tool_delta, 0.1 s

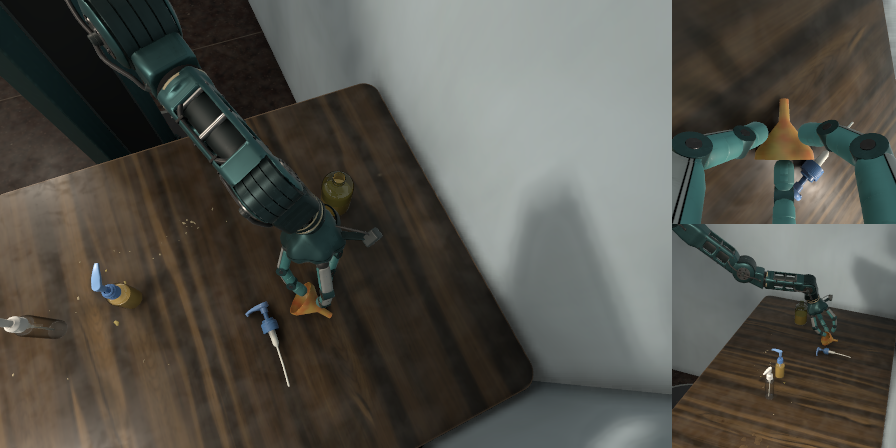R 11 630 111, 8 83 -56, -63 -39 -67, 31, tips 0 -25 152, 20 12 152, -21 12 152. Camera 685, 7 94 34, 100 -7 0

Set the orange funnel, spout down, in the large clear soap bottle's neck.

R500501506500500500493t500504499i498499500m503498500
